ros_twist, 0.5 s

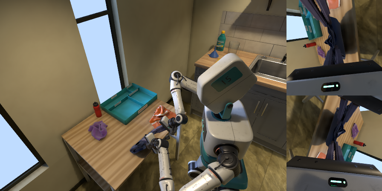R 456 -76 138, 70 -10 -70, 69 -14 71, 5. L 519 7 120, 57 -50 -65, -54 37 -75, 9. Base. Camera 293 740 1132, 21 -76 -62, -97 -21 -7

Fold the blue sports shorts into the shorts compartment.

right_twist: {linear: {x: 0.059, y: -0.032, z: 0.087}, angular: {x: 0.05, y: 0.10, z: 0.00}}
right_gripper: {position: 0.004}
left_twist: {linear: {x: 0.046, y: -0.025, z: 0.079}, angular: {x: 0.10, y: 0.17, z: 0.00}}
left_gripper: {position: 0.004}
cmd_vel: {linear: {x: 0.000, y: 0.000}, angular: {z: 0.000}}
